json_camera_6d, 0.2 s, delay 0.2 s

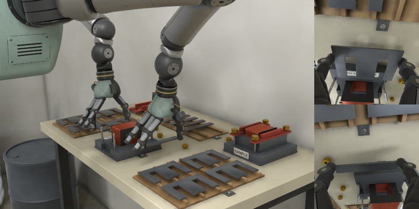R 14 104 1188, -7 91 40, -83 17 -54, 113, tips 0 -68 146, 23 103 129, 0 63 147, -23 103 129. L -159 59 1390, 10 98 14, 83 -16 54, 113, tips 0 67 146, 23 -102 129, 0 -64 148, -23 -102 130. Base. Camera 470, -3 -96 -27
{"right": {"position": [0.014, 0.104, 1.188], "rotation": [0.558, 0.373, -0.741, -0.827, 0.171, -0.536], "gripper": 0.113, "thumb": [0.000, -0.068, 0.146], "index": [0.023, 0.103, 0.129], "middle": [0.000, 0.063, 0.147], "ring": [-0.023, 0.103, 0.129]}, "left": {"position": [-0.159, 0.059, 1.390], "rotation": [-0.552, -0.065, 0.831, 0.827, -0.165, 0.537], "gripper": 0.113, "thumb": [0.000, 0.067, 0.146], "index": [0.023, -0.102, 0.129], "middle": [0.000, -0.064, 0.148], "ring": [-0.023, -0.102, 0.130]}, "base": [0.000, 0.000, 0.000]}

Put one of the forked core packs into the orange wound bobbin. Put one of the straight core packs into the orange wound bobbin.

{"right": {"position": [-0.020, 0.118, 1.167], "rotation": [0.558, 0.371, -0.742, -0.826, 0.165, -0.539], "gripper": 0.098, "thumb": [0.000, -0.026, 0.146], "index": [0.023, 0.103, 0.129], "middle": [0.000, 0.002, 0.139], "ring": [-0.023, 0.103, 0.129]}, "left": {"position": [-0.153, 0.071, 1.365], "rotation": [-0.551, -0.049, 0.833, 0.827, -0.164, 0.537], "gripper": 0.098, "thumb": [0.000, 0.026, 0.147], "index": [0.023, -0.103, 0.129], "middle": [0.000, -0.003, 0.141], "ring": [-0.023, -0.102, 0.130]}, "base": [0.000, 0.000, 0.000]}
